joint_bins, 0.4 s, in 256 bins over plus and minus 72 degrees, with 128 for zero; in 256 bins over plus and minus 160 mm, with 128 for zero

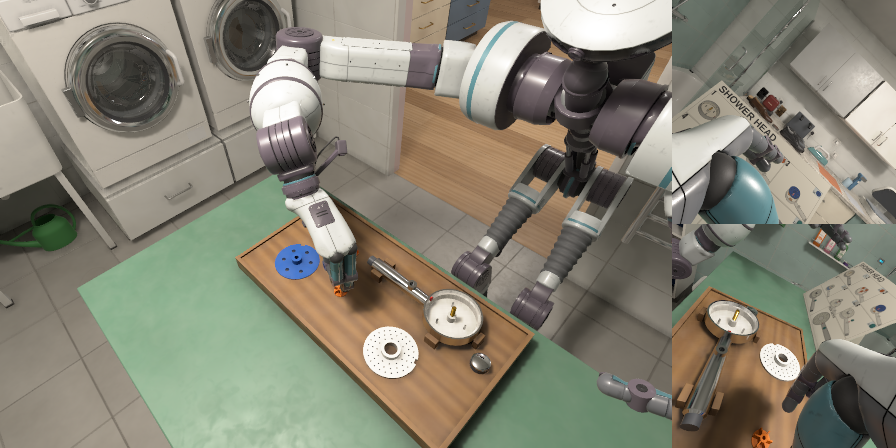R joints -47 124 90 108 110 -59 -23, 705 -146 95, 0 1 -100, 31 95 1, 29, tips 21 23 153, 22 92 155, 8 54 93. L joints 65 32 14 122 56 -70 75, 759 310 276, 49 -85 -19, -87 -49 -7, 119, tips 21 13 152, 30 -130 154, 6 -130 154. Torso joints 285. Camera 1011 208 701, -46 -52 -71, -72 70 -5

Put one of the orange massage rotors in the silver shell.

126 129 126 127 129 130 122 63 128 128 128 128 128 128 128 128 128 128 128 128 128 128 128 128 255 128 128 128 128 128 128 128 128 128 128
